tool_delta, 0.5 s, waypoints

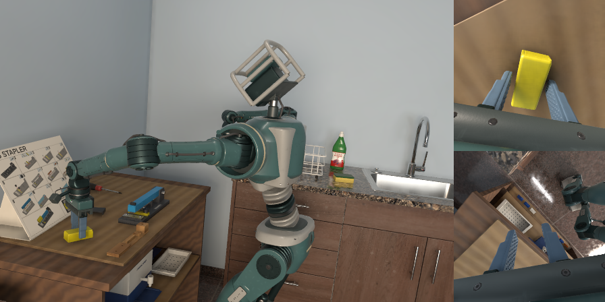R 27 397 1832, -1 100 0, 74 0 -68, 37. L -441 543 1218, 0 100 2, -67 -2 74, 51. Base. Camera 577, 2 19 98, 100 -9 0

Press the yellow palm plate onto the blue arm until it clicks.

R500500500 L500500502500500500460 B500500500
